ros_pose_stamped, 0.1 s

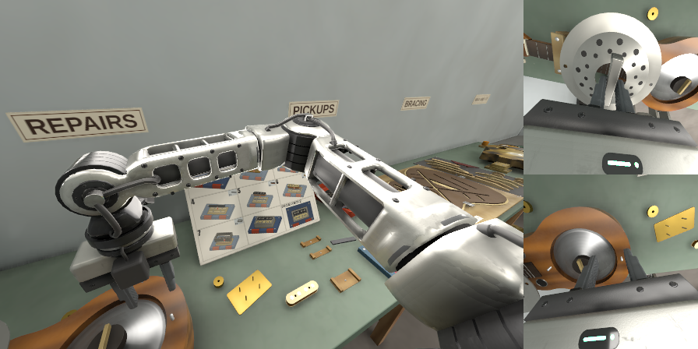R 366 12 133, 0 0 -100, -6 -100 0, 46. L 372 276 170, 0 0 -100, -12 -99 0, 17. Base. Camera 117 -49 440, 75 -48 -45, -54 -84 0
right_pose: {position: {x: 0.3661, y: 0.0118, z: 0.1329}, orientation: {x: -1.000, y: 0.032, z: 0.000, w: 0.002}}
right_gripper: {position: 0.0460}
left_pose: {position: {x: 0.3720, y: 0.2757, z: 0.1704}, orientation: {x: -0.998, y: 0.062, z: -0.001, w: 0.001}}
left_gripper: {position: 0.0171}
base: {forward: 0.0000, left: 0.0000, turn_left: 0.000}

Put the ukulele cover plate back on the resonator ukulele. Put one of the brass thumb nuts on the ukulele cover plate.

right_pose: {position: {x: 0.3794, y: -0.0371, z: 0.1300}, orientation: {x: -1.000, y: 0.008, z: 0.000, w: -0.001}}
right_gripper: {position: 0.0430}
left_pose: {position: {x: 0.3662, y: 0.2310, z: 0.1716}, orientation: {x: -0.998, y: 0.062, z: -0.001, w: 0.000}}
left_gripper: {position: 0.0004}
